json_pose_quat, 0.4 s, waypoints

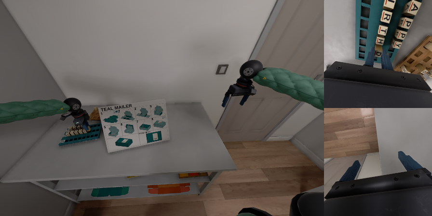R 601 -517 1082, 0 0 -100, 0 100 0, 110. L 746 451 866, 0 0 -100, 100 9 0, 19. Base. Camera 146 -14 1476, 77 -11 -63, -15 -99 0
{"right": {"position": [0.601, -0.517, 1.082], "rotation": [0.001, 0.000, -1.000, -0.001], "gripper": 0.110}, "left": {"position": [0.746, 0.451, 0.866], "rotation": [0.000, 0.673, 0.739, 0.003], "gripper": 0.019}, "base": [0.000, 0.000, 0.000]}

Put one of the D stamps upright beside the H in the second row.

{"right": {"position": [0.601, -0.517, 1.081], "rotation": [0.001, 0.000, -1.000, 0.000]}, "left": {"position": [0.746, 0.450, 0.853], "gripper": 0.008}}
